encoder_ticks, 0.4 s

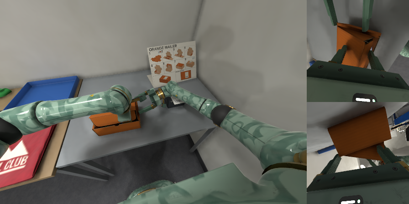R joints 53 25 -53 64 146 -77 119, 534 -40 93, -7 96 -27, -99 -4 12, 110. L joints 82 20 -89 111 85 -110 32, 473 25 124, 42 -3 -91, -90 6 -42, 64. Torso joints 315. Base. Head -16 49. Camera 149 -21 548, 63 -18 -76, -27 -96 0
2651,2337,1445,2782,3709,1167,3405,110,2986,2272,1035,3311,3016,801,2416,64,315,0,0,2048,1871,2607

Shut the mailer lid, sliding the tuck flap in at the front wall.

2646,2346,1447,2793,3706,1175,3406,110,2997,2252,1058,3203,3206,805,2324,63,315,0,0,2048,1871,2607
